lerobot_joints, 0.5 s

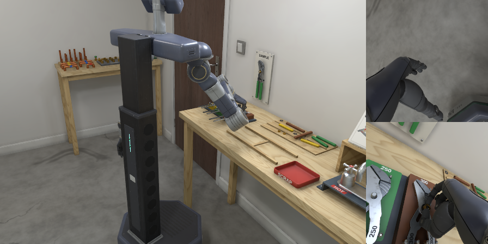R joints 45 38 -87 108 0 -100 77, 464 -167 894, 3 -1 -100, 85 -53 3, 3, tips 18 34 106, 19 58 109, 7 45 63, -10 42 56, -22 42 51. L joints 90 12 -5 32 2 -35 -6, 107 469 496, -9 -47 -88, -15 -87 48, 96, tips 15 12 123, 21 -106 124, 4 -106 125, -13 -107 122, -28 -104 102. Torso joints 615. Base. Camera -947 -1185 1612, 63 66 -41, 72 -69 0
{"right_j1.pos": 45.0, "right_j2.pos": 38.0, "right_j3.pos": -86.6, "right_j4.pos": 108.2, "right_j5.pos": 0.2, "right_j6.pos": -100.0, "right_j7.pos": 76.8, "right_grip.pos": 3, "right_thumb_x.pos": 17.7, "right_thumb_y.pos": 33.9, "right_thumb_z.pos": 105.9, "right_index_x.pos": 19.4, "right_index_y.pos": 58.4, "right_index_z.pos": 108.5, "right_middle_x.pos": 6.8, "right_middle_y.pos": 45.0, "right_middle_z.pos": 62.6, "right_ring_x.pos": -10.1, "right_ring_y.pos": 42.1, "right_ring_z.pos": 56.0, "right_little_x.pos": -22.1, "right_little_y.pos": 42.3, "right_little_z.pos": 50.8, "left_j1.pos": 90.1, "left_j2.pos": 11.5, "left_j3.pos": -5.3, "left_j4.pos": 31.7, "left_j5.pos": 2.2, "left_j6.pos": -34.7, "left_j7.pos": -6.4, "left_grip.pos": 100, "left_thumb_x.pos": 15.1, "left_thumb_y.pos": 12.0, "left_thumb_z.pos": 123.1, "left_index_x.pos": 21.1, "left_index_y.pos": -105.7, "left_index_z.pos": 124.2, "left_middle_x.pos": 4.0, "left_middle_y.pos": -106.2, "left_middle_z.pos": 125.3, "left_ring_x.pos": -12.5, "left_ring_y.pos": -106.9, "left_ring_z.pos": 121.5, "left_little_x.pos": -28.1, "left_little_y.pos": -104.4, "left_little_z.pos": 102.2, "t1.pos": 615.3, "forward.pos": 0.0, "left.pos": 0.0, "turn_left.pos": 0.0}

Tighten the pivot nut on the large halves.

{"right_j1.pos": 36.8, "right_j2.pos": 36.9, "right_j3.pos": -80.7, "right_j4.pos": 104.3, "right_j5.pos": -2.9, "right_j6.pos": -108.4, "right_j7.pos": 85.7, "right_grip.pos": 10, "right_thumb_x.pos": 17.8, "right_thumb_y.pos": 28.2, "right_thumb_z.pos": 107.4, "right_index_x.pos": 19.1, "right_index_y.pos": 62.9, "right_index_z.pos": 108.6, "right_middle_x.pos": 6.8, "right_middle_y.pos": 44.2, "right_middle_z.pos": 63.1, "right_ring_x.pos": -10.6, "right_ring_y.pos": 41.6, "right_ring_z.pos": 56.6, "right_little_x.pos": -21.8, "right_little_y.pos": 42.3, "right_little_z.pos": 50.7, "left_j1.pos": 90.1, "left_j2.pos": 11.6, "left_j3.pos": -5.3, "left_j4.pos": 31.4, "left_j5.pos": 2.3, "left_j6.pos": -34.6, "left_j7.pos": -6.6, "left_grip.pos": 100, "left_thumb_x.pos": 15.1, "left_thumb_y.pos": 12.0, "left_thumb_z.pos": 123.1, "left_index_x.pos": 21.1, "left_index_y.pos": -105.7, "left_index_z.pos": 124.2, "left_middle_x.pos": 4.0, "left_middle_y.pos": -106.2, "left_middle_z.pos": 125.3, "left_ring_x.pos": -12.5, "left_ring_y.pos": -106.9, "left_ring_z.pos": 121.5, "left_little_x.pos": -28.1, "left_little_y.pos": -104.4, "left_little_z.pos": 102.2, "t1.pos": 615.5, "forward.pos": -0.3, "left.pos": -0.1, "turn_left.pos": 0.0}
